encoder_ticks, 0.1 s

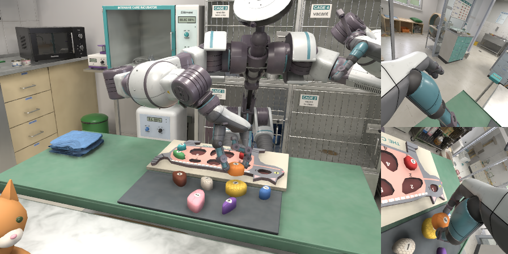R joints 116 46 -74 95 110 -67 -76, 789 -106 88, 34 13 -93, -38 92 -2, 22, tips 21 28 153, 22 86 154, 9 55 79. L joints 96 61 -29 143 46 -103 121, 650 252 311, 61 -43 -66, -61 -79 -5, 119, tips 21 13 152, 30 -130 154, 6 -130 154. Torso joints 269. Camera 1588 -153 473, -94 -9 -33, -10 99 0
3372,2569,1203,3126,3302,1284,1184,22,21,28,153,22,86,154,9,55,79,3137,2746,1720,3671,2572,877,3425,119,21,13,152,30,-130,154,6,-130,154,269

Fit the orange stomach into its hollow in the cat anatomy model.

3366,2668,1191,3274,3238,1365,1352,7,22,36,151,24,77,153,9,55,79,3137,2746,1718,3672,2570,875,3425,119,21,13,152,30,-130,154,6,-130,154,270
